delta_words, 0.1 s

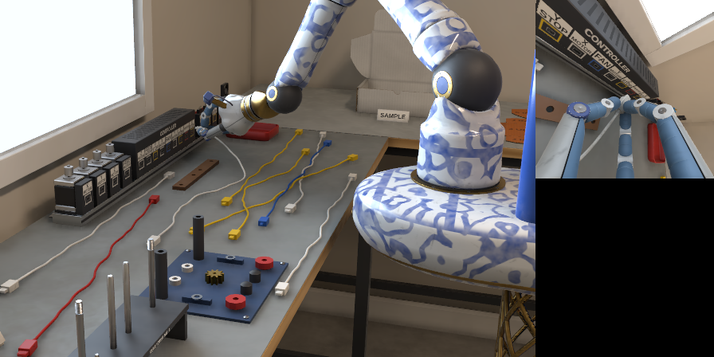R -132 438 1740, -68 42 60, 43 -43 80, 9, tips 0 -16 146, 6 3 142, -13 9 146. Base. Camera 527, 1 31 95, 100 -2 0

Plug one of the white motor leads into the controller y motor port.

R left 10 down 4 near 4 tipnear 2 ccw 5 tipright 1 close 9t500505498i501501500m503492497
